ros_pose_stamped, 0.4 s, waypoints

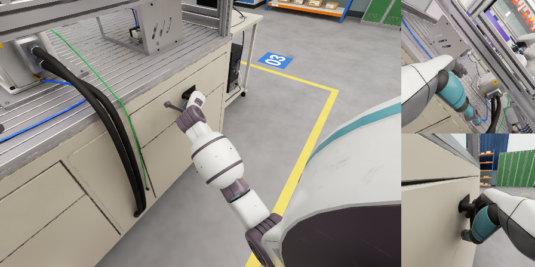R 731 -641 615, 61 -28 -74, -1 -93 36, 36, tips 21 30 153, 29 87 154, 6 86 154. L 673 -4 976, 61 -77 -19, -77 -63 9, 119, tips 21 13 152, 30 -130 154, 6 -130 154. Camera 236 -65 1193, 42 -57 -71, -81 -59 0
right_pose: {position: {x: 0.7310, y: -0.6412, z: 0.6150}, orientation: {x: 0.930, y: 0.055, z: 0.319, w: 0.172}}
right_gripper: {position: 0.0363}
right_thumb: {thumb_x: 0.0212, thumb_y: 0.0296, thumb_z: 0.1532}
right_index: {index_x: 0.0287, index_y: 0.0867, index_z: 0.1544}
right_middle: {middle_x: 0.0058, middle_y: 0.0859, middle_z: 0.1545}
left_pose: {position: {x: 0.6733, y: -0.0043, z: 0.9765}, orientation: {x: 0.710, y: -0.304, z: 0.560, w: 0.301}}
left_gripper: {position: 0.1190}
left_thumb: {thumb_x: 0.0213, thumb_y: 0.0135, thumb_z: 0.1519}
left_index: {index_x: 0.0299, index_y: -0.1296, index_z: 0.1536}
left_middle: {middle_x: 0.0058, middle_y: -0.1301, middle_z: 0.1545}

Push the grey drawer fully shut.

right_pose: {position: {x: 0.7182, y: -0.6355, z: 0.6133}, orientation: {x: 0.930, y: 0.060, z: 0.320, w: 0.170}}
right_gripper: {position: 0.0244}
right_thumb: {thumb_x: 0.0213, thumb_y: 0.0364, thumb_z: 0.1532}
right_index: {index_x: 0.0295, index_y: 0.0805, index_z: 0.1546}
right_middle: {middle_x: 0.0058, middle_y: 0.0790, middle_z: 0.1545}
left_pose: {position: {x: 0.6738, y: -0.0043, z: 0.9761}, orientation: {x: 0.710, y: -0.304, z: 0.560, w: 0.301}}
